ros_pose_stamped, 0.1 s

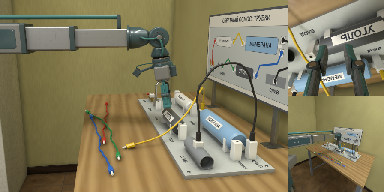R 519 -622 962, 7 -15 -99, 92 40 0, 27. Base. Camera -339 -1092 1209, 81 54 -22, 55 -83 1
pose: {position: {x: 0.5192, y: -0.6223, z: 0.9620}, orientation: {x: 0.544, y: 0.835, z: -0.044, w: 0.071}}
gripper: {position: 0.0268}
base: {forward: 0.0000, left: 0.0000, turn_left: 0.000}

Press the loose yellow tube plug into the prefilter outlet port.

pose: {position: {x: 0.4646, y: -0.6179, z: 0.9540}, orientation: {x: 0.498, y: 0.867, z: 0.007, w: -0.015}}
base: {forward: -0.0002, left: -0.0002, turn_left: 0.000}
